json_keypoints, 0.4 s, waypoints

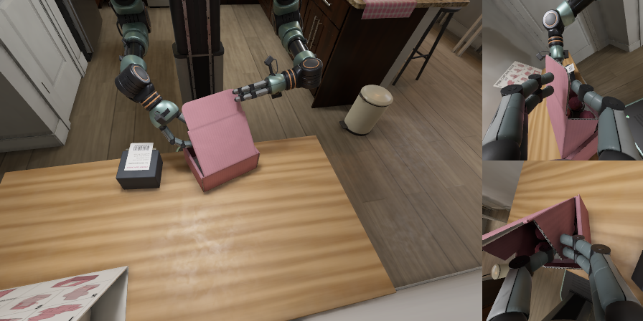R 358 -98 918, 46 54 -70, 26 -84 -47, 0, tips 0 -10 144, 12 4 145, -12 7 146. L 294 72 1030, -1 -97 -22, -78 14 -61, 26, tips 0 22 145, 12 -21 147, -12 -21 147. Base. Camera 868 -95 1506, -56 19 -81, 24 97 6
{"right": {"points": [302.6, -162.6, 1002.3, 355.5, -89.6, 922.4, 360.6, -106.4, 912.9], "thumb": [0.0, -10.5, 144.5], "index": [11.5, 4.1, 145.3], "middle": [-11.5, 6.6, 146.0]}, "left": {"points": [295.3, 188.9, 1057.2, 276.6, 75.2, 1016.7, 312.2, 68.6, 1044.3], "thumb": [0.0, 21.6, 145.3], "index": [11.5, -21.0, 146.7], "middle": [-11.5, -21.0, 146.8]}, "base": [0.0, 0.0, 0.000]}

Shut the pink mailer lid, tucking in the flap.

{"right": {"points": [303.3, -163.3, 1001.3, 356.1, -89.6, 922.1, 361.3, -106.3, 912.5], "thumb": [0.0, 17.0, 126.8], "index": [11.5, -8.2, 139.4], "middle": [-11.5, -10.0, 138.9]}, "left": {"points": [288.9, 186.3, 1056.5, 277.9, 71.1, 1021.5, 301.7, 67.3, 1039.6], "thumb": [0.0, 14.5, 145.3], "index": [11.5, -12.0, 146.8], "middle": [-11.5, -11.5, 146.8]}, "base": [0.0, 0.1, 0.000]}
